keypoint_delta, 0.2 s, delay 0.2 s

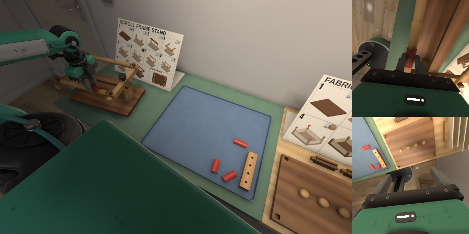R 501 261 63, 0 100 0, 80 0 -60, 110. L -361 471 520, 1 100 0, 33 0 94, 25. Base. Head 37 53. Camera 649, 0 80 60, 100 0 0

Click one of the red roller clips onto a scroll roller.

R500500500500499500500499500 L503498499493500477509500523 B500500500 E499500
